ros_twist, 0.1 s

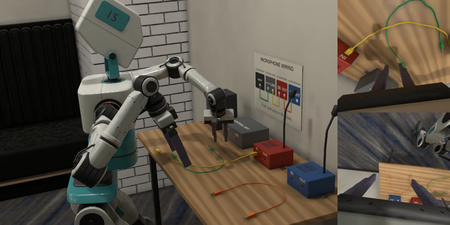R 276 -440 1052, 34 6 -94, -17 99 0, 128. L 524 102 870, 11 41 -91, -97 26 -1, 37. Base. Camera 148 -1707 1609, 8 95 -31, 99 -10 -7

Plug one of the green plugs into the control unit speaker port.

right_twist: {linear: {x: 0.000, y: 0.000, z: 0.000}, angular: {x: 0.00, y: 0.00, z: 0.00}}
right_gripper: {position: 0.128}
left_twist: {linear: {x: -0.056, y: 0.115, z: -0.029}, angular: {x: 0.02, y: 0.01, z: 1.01}}
left_gripper: {position: 0.037}
cmd_vel: {linear: {x: 0.000, y: 0.000}, angular: {z: 0.00}}
